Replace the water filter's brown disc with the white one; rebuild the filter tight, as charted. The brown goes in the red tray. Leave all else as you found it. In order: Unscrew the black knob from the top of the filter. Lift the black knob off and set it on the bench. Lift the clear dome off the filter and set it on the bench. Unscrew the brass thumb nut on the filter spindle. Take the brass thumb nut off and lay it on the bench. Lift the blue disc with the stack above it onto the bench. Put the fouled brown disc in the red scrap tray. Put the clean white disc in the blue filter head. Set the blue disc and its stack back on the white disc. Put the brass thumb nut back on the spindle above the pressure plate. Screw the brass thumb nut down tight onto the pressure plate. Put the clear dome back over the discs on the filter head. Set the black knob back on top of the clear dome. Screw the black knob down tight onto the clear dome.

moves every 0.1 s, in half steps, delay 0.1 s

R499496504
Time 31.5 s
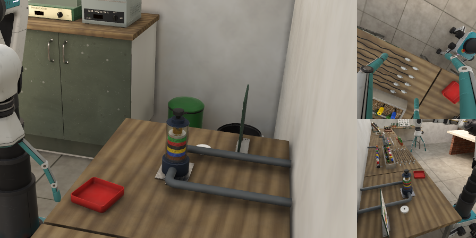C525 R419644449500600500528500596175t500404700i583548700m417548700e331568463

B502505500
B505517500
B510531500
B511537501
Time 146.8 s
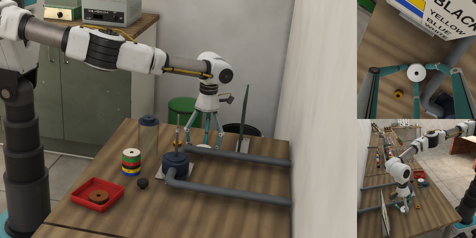C525 R531683593500600500480500402053t500466699i529517699m472516700e454589551

Rt500504500i499500500m501500500
Rt500502500i496498499m504497499
Rt500509498i487493496m513492496
Rt500515496i478487493m522487493
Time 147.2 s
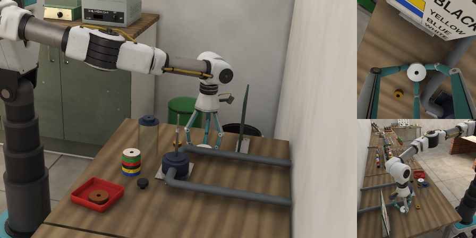C525 R531683593500600500480500402050t500468699i527516699m473515699e454589551

Rt500518495i477486493m524486492
hold
Rt500516496
hold
Ri477487493
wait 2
R497488501
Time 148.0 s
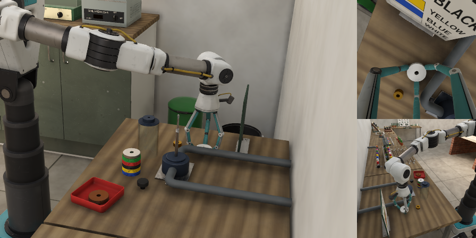C525 R531683593500600500480500402048t500470699i527516699m474515699e454589551

R497478501
R497460501
R497442501
R497410501
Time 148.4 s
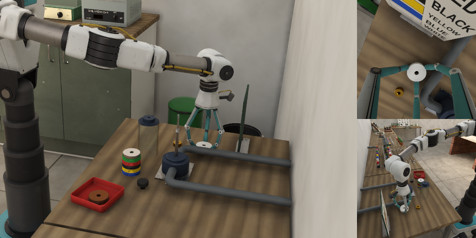C525 R531677593500600500480500402048t500470699i527516699m474515699e454587550

R496382501
R493360496
R489350490
R484350480
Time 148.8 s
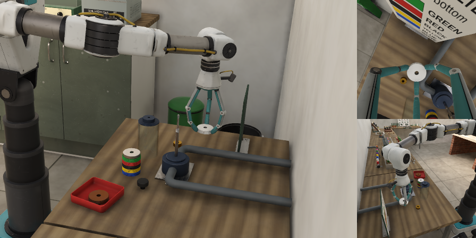C525 R530655591501600500480500402048t500470699i527516699m474515699e454575545

R478352471
R465362454
R454376436
R439408413m524487493
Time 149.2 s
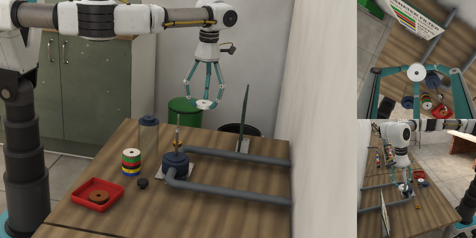C525 R525633583501600500480500402048t500470699i527516699m474515699e450563535

R426440394e440464386
R418474383
R418492381
R430514402
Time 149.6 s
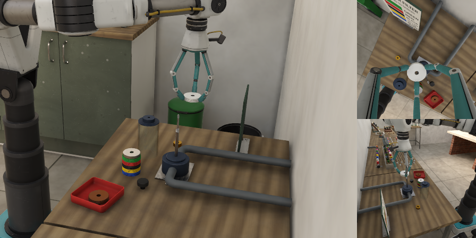C525 R512628564501600500480500402048t500470699i527516699m474516699e439559515

R450526430
R471526462
hold
R496504499499500502500
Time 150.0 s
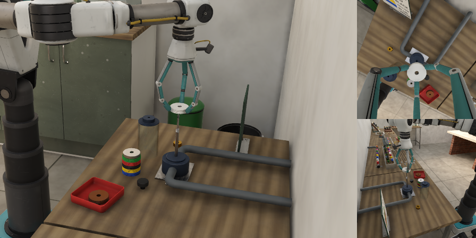C525 R507632557500600500480500402048t500470699i527516699m474516699e433561507

hold
hold
hold
R497510503
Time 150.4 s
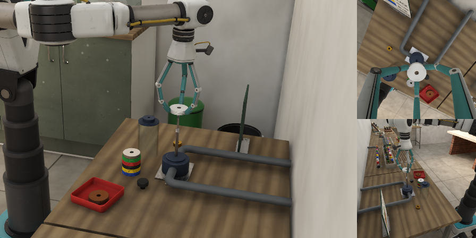C525 R507632557500600500480500402048t500470699i527516699m474516699e433561507

R497522503
R497536503
R497544501
R497554501i476488493m523486493
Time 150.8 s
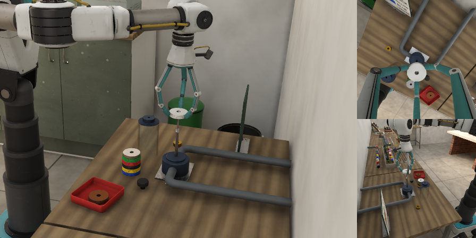C525 R507637557500600500480500402048t500470699i527516699m474516699e433563507

R497560503
R499562504
R499562504
R499564502
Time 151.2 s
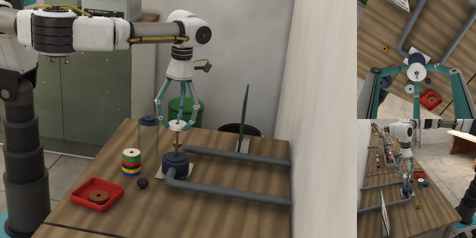C525 R507649557499600500480500402048t500470699i527516699m474515699e434568507

R497564501
R497564501501500498500
R497562501
R499562504
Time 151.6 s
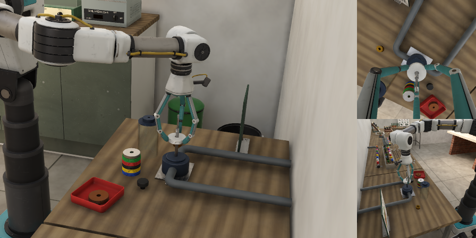C525 R507660557500600500480500402048t500470699i527516699m474515699e434574507

R499560504
R499552504
R499538502
R497522503m524487492
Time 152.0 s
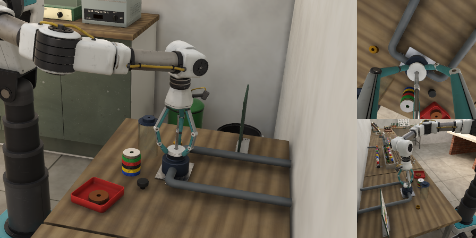C525 R507668557500600500480500402048t500470699i527516699m474515699e434578507

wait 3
R499498502t500512497i483490495m518490495
Rt500504499i494497499m506497499
Rt500499500i501500500m499500500
Rt500499500i501501500m499501500
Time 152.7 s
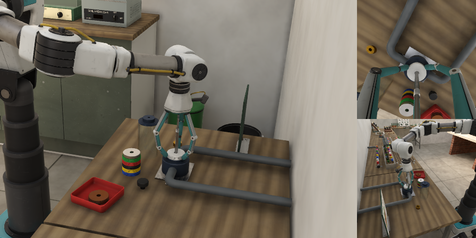C525 R507669557500600500480501402052t500468699i529517699m472517699e434579507

Rt500498500i501501500m499501500
Rt500498500i501501500m498501500
Rt500494500i505503500m494503500
Rt500493500i506503500m493503500
Rt500494501
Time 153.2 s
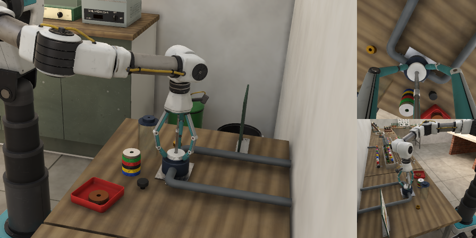C525 R507669557500600500480500402060t500464699i531519699m469519699e434579507

hold
R497492501
R497468501
R499436502e499466496
